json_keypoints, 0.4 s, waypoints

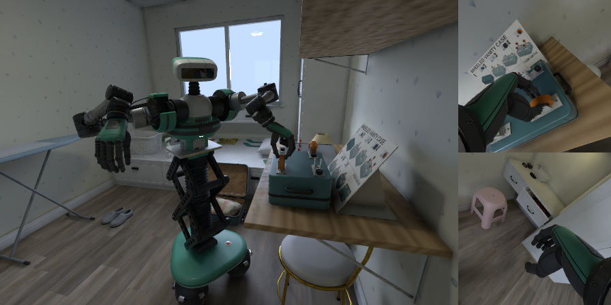R 423 -490 1116, 1 1 -100, 82 -57 0, 42, tips 15 18 125, 21 75 125, 4 76 125, -12 76 122, -28 78 109. L 590 46 1054, 1 1 -100, -81 -59 -1, 15, tips 15 -29 124, 23 -59 125, 7 -60 125, -10 -43 56, -22 -42 51. Base. Camera 1103 -626 1336, -75 59 -30, 63 78 -4
{"right": {"points": [421.9, -491.0, 1236.2, 397.3, -472.4, 1116.2, 448.3, -507.8, 1116.3], "thumb": [15.0, 18.3, 124.5], "index": [21.0, 74.8, 124.8], "middle": [4.1, 75.8, 125.0], "ring": [-12.4, 76.3, 121.8], "little": [-27.6, 77.8, 109.1]}, "left": {"points": [589.4, 44.2, 1174.3, 576.0, 35.4, 1054.1, 604.6, 56.0, 1054.6], "thumb": [14.6, -29.3, 124.2], "index": [22.8, -59.4, 125.3], "middle": [6.6, -59.7, 125.2], "ring": [-10.0, -43.3, 55.8], "little": [-21.8, -41.9, 51.3]}, "base": [0.0, 0.0, 0.000]}

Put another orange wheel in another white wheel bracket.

{"right": {"points": [422.1, -490.9, 1236.2, 397.4, -472.3, 1116.2, 448.5, -507.7, 1116.3], "thumb": [15.0, 18.7, 123.8], "index": [21.0, 75.0, 124.8], "middle": [4.1, 75.9, 125.0], "ring": [-12.5, 76.5, 121.7], "little": [-27.5, 77.6, 109.1]}, "left": {"points": [589.4, 44.2, 1174.2, 570.6, 31.5, 1053.9, 610.1, 60.0, 1054.5], "thumb": [14.6, -25.3, 124.2], "index": [22.9, -67.9, 125.3], "middle": [6.6, -68.2, 125.2], "ring": [-10.0, -41.5, 60.7], "little": [-21.3, -40.2, 55.0]}}
